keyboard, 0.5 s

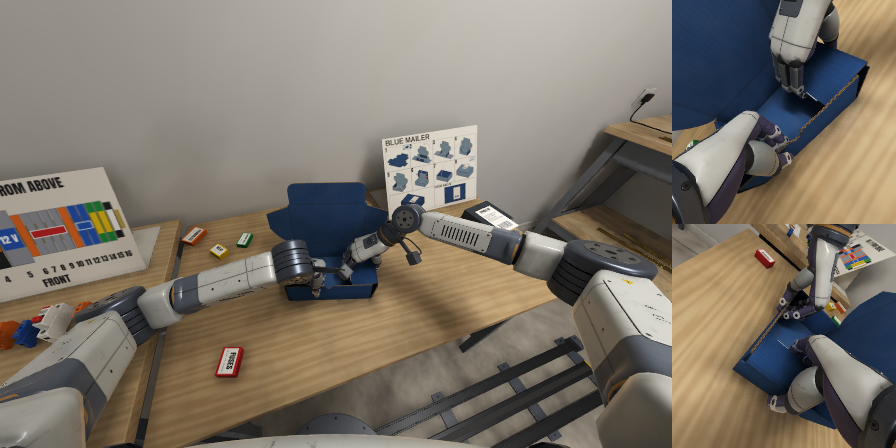R 79 575 377, 0 100 1, -99 0 -11, 52, tips 15 12 126, 20 85 124, 4 73 123, -13 78 122, -29 91 108. L -52 569 306, 0 97 -23, -17 -22 -96, 0, tips 15 -42 124, 21 -55 125, 4 -52 124, -13 -49 121, -27 -51 110. Base. Head 0 45. Camera 616, 0 71 71, 100 0 0

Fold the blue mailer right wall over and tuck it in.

R> a7 r9 w1 e3 j2 z44 thumb 1 -28 -4 index 1 13 0 middle 0 23 2 ring 0 18 0 little 1 14 -7
